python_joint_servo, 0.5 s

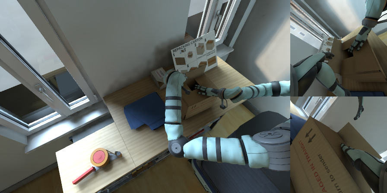R joints 40 10 -61 104 23 -97 89, 422 83 157, 25 8 -96, 92 29 26, 24, tips 47 87 62, 22 119 82, 4 129 86. L joints 39 55 -16 101 113 -98 6, 482 252 295, 1 0 -100, -52 86 -1, 81, tips 13 31 89, 18 -110 90, 4 -111 91. Torso joints 350. Base. Camera 106 625 983, 52 -21 -83, -47 -88 -7
right.servo_j([0.698, 0.180, -1.064, 1.808, 0.405, -1.686, 1.559])
right.gripper.move(0.024)
right.move_thumb(0.047, 0.087, 0.062)
right.move_index(0.022, 0.119, 0.082)
right.move_middle(0.004, 0.129, 0.086)
left.servo_j([0.686, 0.962, -0.281, 1.759, 1.971, -1.707, 0.105])
left.gripper.move(0.081)
left.move_thumb(0.013, 0.031, 0.089)
left.move_index(0.018, -0.110, 0.090)
left.move_middle(0.004, -0.111, 0.091)
torso.move(0.350)
base.move(0.000, 0.000, 0.000)

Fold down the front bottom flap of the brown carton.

right.servo_j([0.699, 0.178, -1.063, 1.799, 0.414, -1.684, 1.555])
right.gripper.move(0.022)
right.move_thumb(0.046, 0.087, 0.062)
right.move_index(0.022, 0.117, 0.084)
right.move_middle(0.004, 0.128, 0.085)
left.servo_j([0.501, 1.037, -0.179, 1.811, 1.860, -1.601, 0.154])
left.gripper.move(0.080)
left.move_index(0.019, -0.110, 0.089)
left.move_middle(0.003, -0.111, 0.091)
